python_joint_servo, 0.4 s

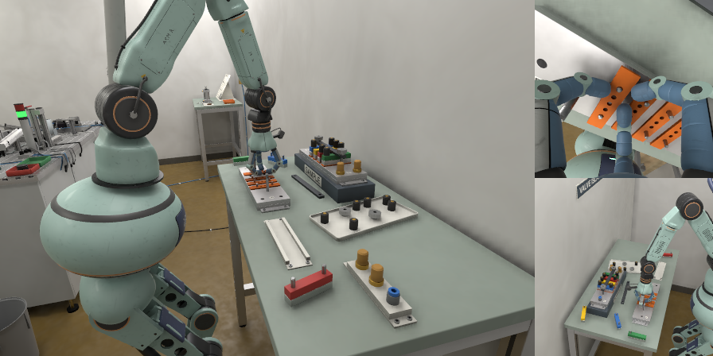R joints -22 23 128 1 19 110, 332 157 32, 0 7 -100, 1 -100 -7, 23, tips 0 -24 133, 15 9 132, -15 9 132. Torso joints 267. Base. Camera 116 -816 390, 21 91 -35, 97 -24 -4
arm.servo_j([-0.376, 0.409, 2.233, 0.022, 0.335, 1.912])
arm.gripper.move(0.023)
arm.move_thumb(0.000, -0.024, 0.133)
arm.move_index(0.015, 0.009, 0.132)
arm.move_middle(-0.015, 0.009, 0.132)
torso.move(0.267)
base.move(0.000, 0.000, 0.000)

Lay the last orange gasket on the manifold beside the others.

arm.servo_j([-0.376, 0.406, 2.234, 0.021, 0.338, 1.913])
arm.move_thumb(0.000, -0.025, 0.133)
arm.move_index(0.016, 0.009, 0.132)
arm.move_middle(-0.016, 0.009, 0.132)
